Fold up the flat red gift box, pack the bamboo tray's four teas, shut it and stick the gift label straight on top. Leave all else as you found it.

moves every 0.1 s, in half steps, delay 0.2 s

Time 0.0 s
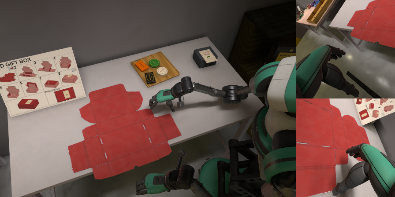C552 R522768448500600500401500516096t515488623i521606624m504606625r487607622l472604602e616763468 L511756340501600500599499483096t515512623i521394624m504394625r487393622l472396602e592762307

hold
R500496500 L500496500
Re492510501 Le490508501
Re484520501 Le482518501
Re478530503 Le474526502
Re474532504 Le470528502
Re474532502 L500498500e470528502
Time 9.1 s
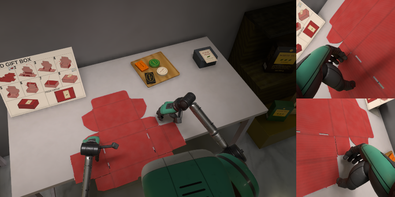C552 R530779438514599505406512532055t514512624i521581626m504582625r488582622l472584610e600766378 L448782389496600492515493401063t515492625i521414625m504414625r488414622l472411609e447768293

L606506491508520493500
L596504492506518496500
L580504495506516498500
L546502497
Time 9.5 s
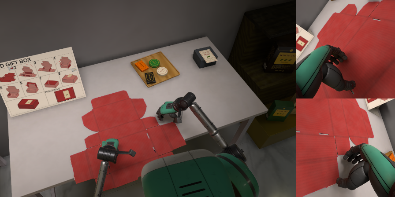C552 R530779438514599505406512532055t514512624i521581626m504582625r488582622l472584610e600766378 L470783388499600498500498400063t515492625i521414625m504414625r488414622l472411609e452772291

hold
L502500500500500498500
hold
Le490494499
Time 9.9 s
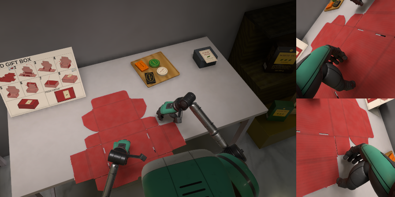C552 R530779438514599505406512532055t514512624i521581626m504582625r488582622l472584610e600766378 L478784387499600500495500400063t515492625i521414625m504414625r488414622l472411609e454773291

Le466480498
Le444462500
Le436452500
Le438446502
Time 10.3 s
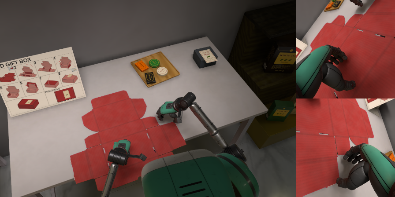C552 R530779438514599505406512532055t514512624i521581626m504582625r488582622l472584610e600766378 L479784387500600500495500400063t515492625i521414625m504414625r488414622l472411609e448769291

Le444446502
hold
Le484484501
hold
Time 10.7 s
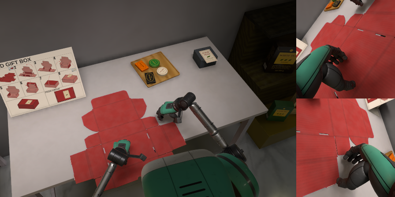C552 R530779438514599505406512532055t514512624i521581626m504582625r488582622l472584610e600765378 L478784387500600500495500400063t515492625i521414625m504414625r488414622l472411609e438760292

hold
hold
Re510492503
Re533470514
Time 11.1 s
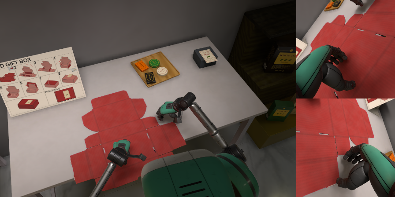C552 R530779438514599505406512532055t514512624i521581626m504582625r488582622l472584610e600766378 L478784387500600500495500400063t515492625i521414625m504414625r488414622l472411609e437759292

Re552450525
Re556438526
Re552434525
Re546430523
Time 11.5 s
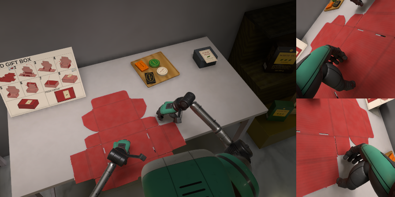C552 R530779438515599505406512531055t514512624i521582626m504582625r488582622l472584610e609757382 L478784387500600500495500400063t515492625i521414625m504414625r488414622l472411609e437759292

Re539432522
Re531432520
Re525436516
Re517454511
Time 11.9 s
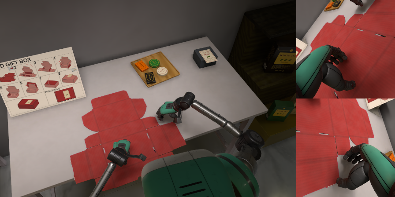C552 R530779438515599506406512531055t514512624i521582626m504582625r488582622l472584610e617743387 L478784387500600500495500400063t515492625i521414625m504414625r488414622l472411609e437759292

hold
hold
hold
R502500500
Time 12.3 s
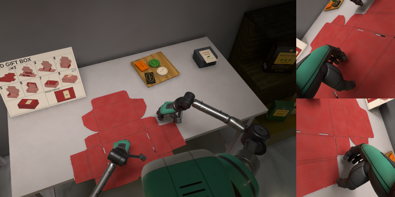C552 R530779438514599505406512531055t514512624i521582626m504582625r488582622l472584610e619737388 L478784387500600500495500400063t515492625i521414625m504414625r488414622l472411609e437759292

R502498500
R502476502496502502500 L500516498500502500500
R502450506494504504500 L500538496
R507444518487506511500 L500546496500502498500
R514456527477510518500 L502540498
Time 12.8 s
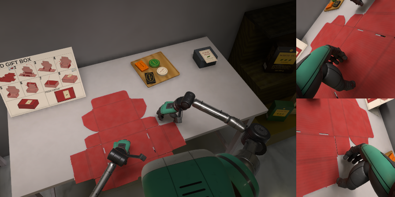C552 R530776438513599504406511532055t514512624i521582626m504582625r488582622l472584610e619736388 L478786387500600500494500400063t515492625i521414625m504414625r488414622l472411609e437760290

R518464533471512522500 L502524498
R518468535469512522500 L502524498
R516468537469512520500 L500524498t501499500
R514468537469512520500
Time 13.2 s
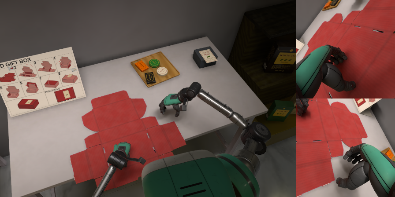C552 R533767442501599488407505537055t514512624i521582626m504582625r488582622l472584610e618736389 L478789387501600501494501400064t514493624i521414625m504414625r488414622l472411609e438761289

R516470535471512522500 Lt502498500
R516470535471512522500 Lt502497500
R512474531469512522500 Lm500499501
R506480526469512520500
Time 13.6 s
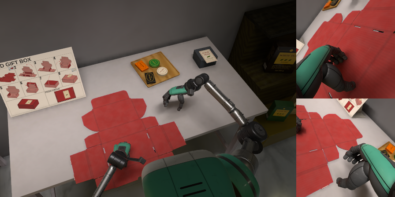C552 R536760448484593468410499544055t514512624i521582626m504582625r488582622l472584610e614737391 L478790387501600501494501400064t514494624i521415625m504415625r488414622l472411609e438761289

R497492516471512520500 Li501499501m501498502
R488500507471512520500 L500524496498500500500t502496501
R480508501471512522500 L502524496508500505500
R476512498469512522500 L502526494523500511500
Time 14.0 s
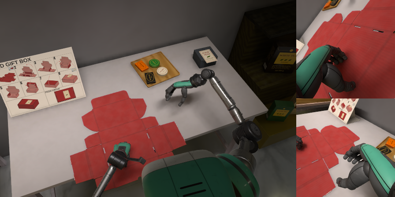C552 R536756452467581451414496551055t514512624i521582626m504582625r488582622l472584610e610740392 L478789387501600501494501400064t514494624i521415626m504415625r488414622l472411609e438761289

R474514496469512522500 L501526492531500512500t502495500
R474514494471512520500 L501526492535500514500m500497501
R474514496471512520500e497524488 L502526494535500514500i500498499m500497501
R474516496469512522500e497524488 L500526496535500514500t502494500
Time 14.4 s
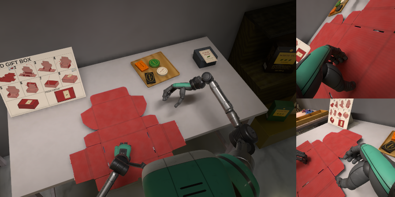C552 R531757450451563439420495559055t514512624i521582626m504582625r488582622l472584610e608746391 L479789386494598518493517402064t515494624i521415626m505415625r488414622l472411609e438764281

R474516496469512522500e493528484 L500526498535500514500m500497501
R474516496469512522500 L498526500535500516500i500501500m500496501
R474516496469512522500 L498526502537500516500t503493501
R474518494471512520500 L496526504535500514500t503492501
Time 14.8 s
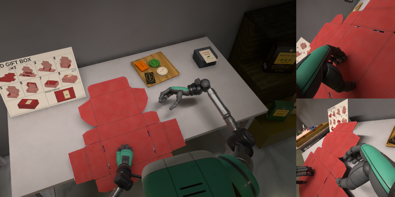C552 R525759448438541433426496567055t514512624i521582626m504582625r488582622l472584610e606751388 L479789385484589542490541409065t514494624i521413625m504415625r488414622l472411609e440768270

R482512497479508513500 L494524506525500508500
R490508503490504507500 Lt503491501m500495501
hold
R498504506 L493520514t504491501m500495502
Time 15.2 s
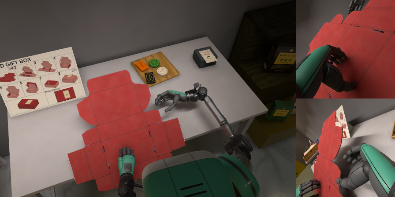C552 R521760446430521432430499572055t514512624i521582626m504582625r488582622l472584610e605756385 L479790384477577560486558420064t514494624i521414625m504415625r488414622l472411609e445772262

Li499500500e499500508
Lt504491500
Lt502495500i500502500m500498501
R497508510 Lt501493500i500504500m500501500
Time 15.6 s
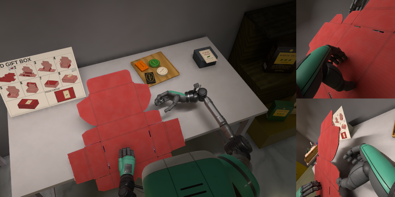C552 R521760446429521432431498572055t514512624i521582626m504582625r488582622l472584610e605756385 L480790384477577560486558420064t514494625i521414625m504415625r488414622l472411609e445772262

Lt501489500i500506500m500502500
Lt502490500i500504500
R496504504 Lt502492500i500503500
Lt502493500i500502500m501500500
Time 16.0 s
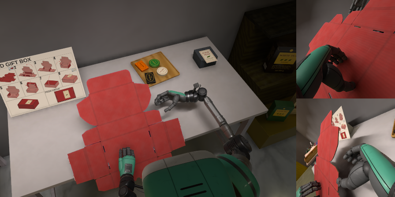C552 R521760447429521433431498572055t514512624i521582626m504582625r488582622l472584610e604756385 L480790385478577560486558420064t513495624i520416625m503416624r488414622l472411609e445772263

Lt502495500i501501500
R480504497 Li501500501m501499501
R453504487 Lt502496501
R437516488
R438532502500502498500
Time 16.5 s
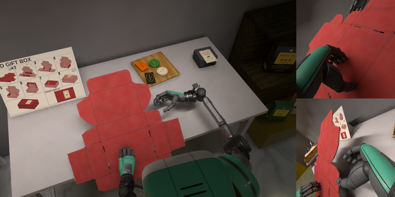C552 R516760445429521432431498572055t514512624i521582626m504582625r488582622l472584610e603757385 L480790385478577560486558420064t513495624i520416625m504416625r488414622l472411609e445772263

R447546517502502496500 Li500499500
R452552525502502496500 Lt502494500i500501500
R445546520506502500500t500501500 Lt502491500i500502500m500500501
R434536506510500501500
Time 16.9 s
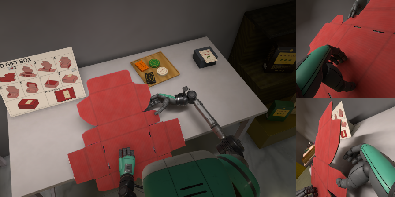C552 R506768447429523433431499572057t515510624i521582626m504582625r488582622l472584610e594759387 L480790385478577560487558420064t513495624i520416626m504416625r488414622l472411609e445772263

R427522493514496505500 Lt502492500
R425508485517492511500 Lt502494500i501501500m500499500
R433500480517490513500t502502501 Lt502495500i501500500
R443494482513488515500
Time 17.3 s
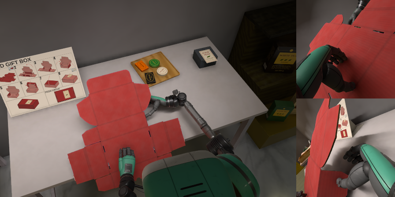C552 R492772446430526433429489570056t514511624i521582626m504582625r488582622l472584610e583760388 L480790385478577560486558420064t513495624i520416625m504416625r488414622l472411609e445772263

R460490495507492512500 Lt502496501i501500500
R473490512502496506500 Li501499500
R480490527 Lm500498501
R478486537 Lt502497501
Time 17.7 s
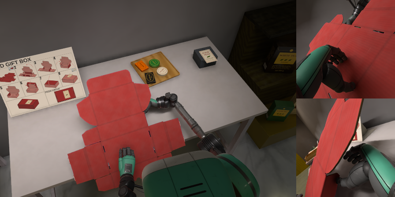C552 R483769443433525431426479564055t515512625i521582626m504582625r488582622l472584610e574759390 L480790385478577560486559420064t513495624i520416625m504416624r488414622l472411609e445772263

R479478519500496506500t501500499 Lt502497500
R477468487505490516500
R486470463507486520500t500499500 Lt502495500i501500500
R495478452505488516500t499499500e523528482 Lm500499501
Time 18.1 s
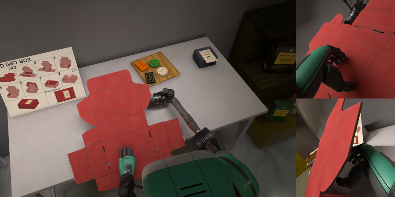C552 R479764445434523429425474561054t516513624i521582626m504582625r488582622l472584610e567754392 L480790385478577560486558420064t513495624i520416625m504416625r488414622l472411609e445772263

R502490464503492510500 Lt502496501
R503500484 Li500500501
hold
Lt502497500i500499500
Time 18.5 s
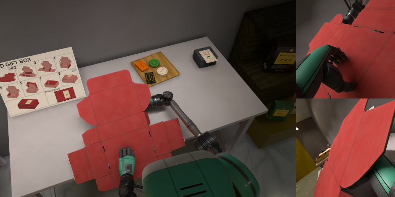C552 R479760437437520425424466555055t515512624i521582626m504582625r488582622l472584610e571758390 L480790385477577560486558420064t513495624i521416625m504416625r488414622l472411609e445772263

Lm500498500
R496502504508498501500 L491520513494498498500t502496500
R496498502522494507500 L489520515484498495500
R496496500533492508500 L489518515477500491500t502497501m500499501
R496496498535492508500 L489518515475500492500
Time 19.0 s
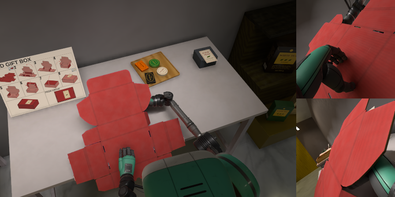C552 R479760437437523426424463553055t515512624i521582626m504582625r488582622l472584610e570758390 L480790385478578558487557419064t513495624i521415625m504416624r488414622l472411609e444771264

R498498494537492508500 L491520515473500492500
R499498490537494510500 L491520513473498490500
R499500488537496512500 L491522511471498490500
R501504486537498512500 L493522510469498490500
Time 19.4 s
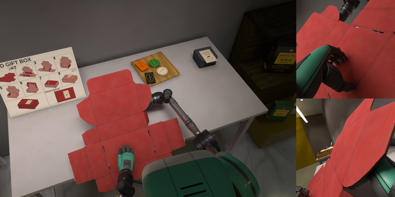C552 R480760436439537430424446537055t514512624i521582626m504582625r488582622l472584610e569756391 L479789386483587546489545411063t514495624i520416625m504417624r488414622l472411609e440768270

R503506482537500512500t501500500 L493522508469498492500
R505508478535502514500 L493524508471498492500
R506512476535502516500t501501500 L493524508471500490500t501498500
R508516475535502518500 L492524507469500490500
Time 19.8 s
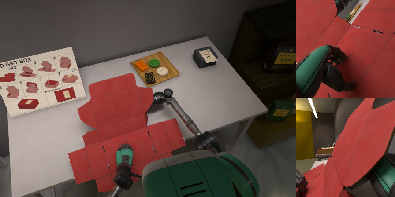C552 R481760433436548440430432521056t515511624i521582626m504582625r488582622l472584610e572760389 L479789386489594532492531405063t514494624i520416625m504416624r488414622l472411609e438765277

R508522475533502518500e528530474 L492524507467500490500
R510526473533502518500e530530472 L494524506467498490500
R512528467535502516500 L494526504469498490500
R514524461535502516500 L496526502475500492500
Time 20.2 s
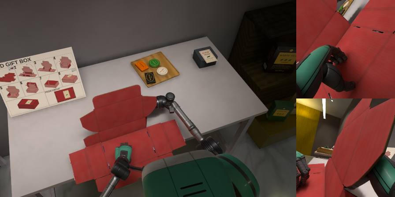C552 R483763429429552453439421503055t515512624i521582626m504582625r488582622l472584610e576765384 L479789387495599514493514401063t514493624i521415625m504416624r488414622l472411609e437763285

R515522451535500512500 L496524500484500493500
R516520445532500506500
R510512467516500503500 L498524496
R495502510494500502500t503499501 L500524496496500500500
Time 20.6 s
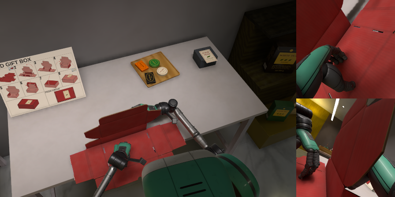C552 R486767421424556467447417482054t514513624i521582626m504582625r488582622l472584610e584771377 L479790387501600501493501400063t514493624i521415625m504416624r488414622l472411609e438761289

R485496541476500500500
R481498545469500492500t503498501
R482502539469500488500t503499500
R482502537469502486500
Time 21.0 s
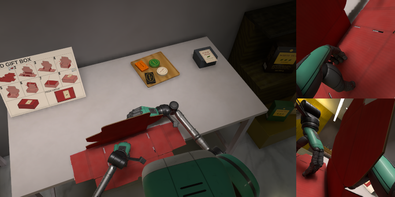C552 R485767423424554464447416486055t515512625i521582626m504582625r488582622l472584610e579769380 L479790387501600500493500400063t514493624i521415625m504415624r488414622l472411609e438761290

R483494541473502488500
R479482547481502491500
R482480539492500495500t500500499
R491490523t498500500
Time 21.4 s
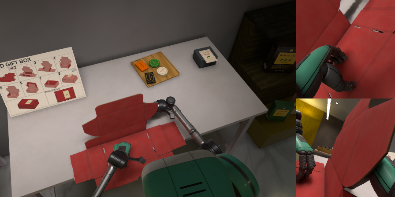C552 R482766430428552453440420502056t517511625i521582626m504582625r488582622l472584610e573763386 L479790387501600501493501400063t514493624i521415625m504415624r488414622l472411609e438761290

hold
R500502502
hold
R513494513500504498500
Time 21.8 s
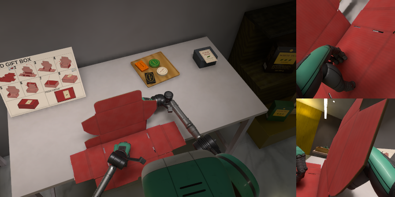C552 R480764434429552452439421504056t515511625i521582626m504582625r488582622l472584610e571761388 L479790387501600501493501400063t514493624i521415625m504415624r488414622l472411609e438761289

R536484532504508496500
R563476548508512493500
R580472555509516491500e563486512
R592476554512520493500
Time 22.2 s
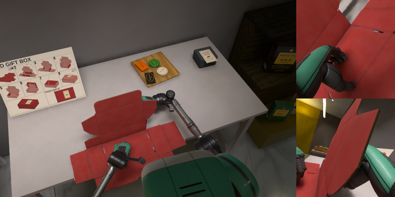C552 R485762438429555456438422505056t515511625i521582626m504582625r488582622l472584610e575760389 L479790387501600501493501400063t514493624i521415625m504415624r488414622l472411609e438761289

R598484552512524497500
R601490548512528501500 L498522498486502501500
R601492546512528501500t500499500i500501500m500501500r500501500l500501500 L496518502472506502500
R600492530512528501500t500494500i500507500m500506500r500507500l501504500 L494514504468516504500
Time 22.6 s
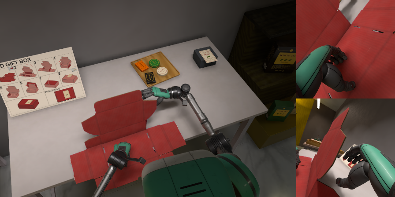C552 R504758449425560472436424508056t515511625i521582626m504582625r488582622l472584610e590760388 L479790387501600501493501400063t514493624i521415625m504415624r488414622l472411609e438761290

R597494508514526505500t500488500i500512500m500512500r500512500l501508498 L492516503476530504500i500499501m500498501l500499499
R580494467514520507500t500484500i500516500m500516500r500516500l500511496e580528429 L488520501486538503500
R553492424513512511500t500487500m500513500l500509497e572536409 L488522501490542501500m500496501l500498499
R533492398513506511500i500507500r500507500 L488522501492542503500i501498501
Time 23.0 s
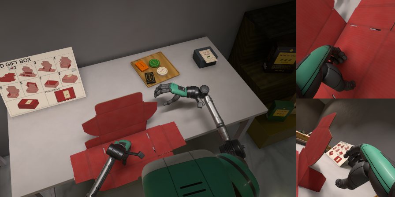C552 R526756452419559495441420513079t515500625i521594626m504594626r488595622l474590609e606764377 L477788388497599488476488404061t515492624i520415625m504416625r488414622l473413610e437757297

R529494390513504513500l499507497 L488522501492542503500m500496501
R529496390511504513500 L488522501492542503500i502498501
R529500390509504515500 L488524501492544503500
R531510392509502519500 L488524501492544505500m500496501
